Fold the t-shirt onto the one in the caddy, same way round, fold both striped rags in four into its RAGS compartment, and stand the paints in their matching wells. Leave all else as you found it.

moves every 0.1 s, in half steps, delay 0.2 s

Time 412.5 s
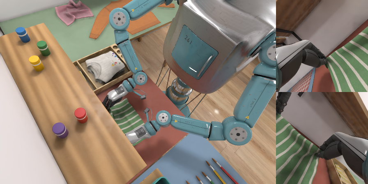C558 R484695346455585471428447455000t515537625i521550626m506547625e495622421 L506695299455585472572553545000t518459624i521449626m506458623e612645304

hold
L500500500
hold
Rt503532485 Lt501474488i498521490m499505497
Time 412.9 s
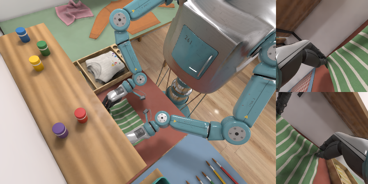C558 R484695346454584471429446456000t515537625i521550626m506547625e496623420 L505695299454584471571554545000t518459624i521449626m506458623e612645304

Rt502520491i499490495m498499497 Lt500486493i499510495m499496500
Rt500496499i500512501m499518502 Lt498509500i500488501m499480503
Rt499478499i500525500m498530500 Lt497526501i501475500m499467503
Rt499474500i499526500m499528500 Lt497530501i500477499m498466502
Rt500480500i499518499m499515499 Lt498521500m499481499
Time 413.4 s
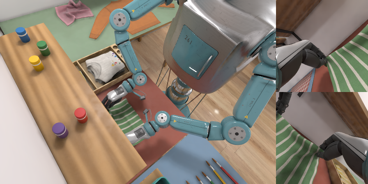C558 R484695346454584471429446456003t515537624i522555626m505556626e496623420 L505695299454584471571554545001t518461623i521443626m505447625e612645304

Rt500492500i500509500m500506500 Lt499508500i500492499m499492499
Ri500504500
Li500498500
hold
